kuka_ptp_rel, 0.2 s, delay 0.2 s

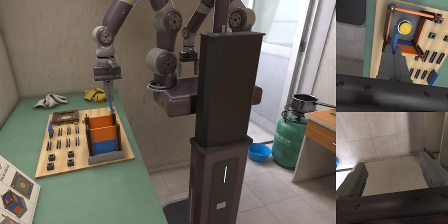R joints -24 3 28 112 0 37 24, 344 -63 213, 0 0 -100, 0 100 0, 94. L joints 101 -10 22 130 -3 38 -99, 7 418 246, -3 1 -100, -1 100 1, 4. Torso joints 773. Base. Camera -858 496 563, 86 -31 -41, -34 -94 1

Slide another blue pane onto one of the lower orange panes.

R: PTP_REL {A1 0.08, A2 -0.05, A3 0.01, A4 0.08, A5 0.03, A6 -0.05, A7 -0.11}
L: PTP_REL {A1 0.38, A2 0.16, A3 0.46, A4 0.27, A5 -0.10, A6 -0.94, A7 -0.25}
L: GRIP(0.0)
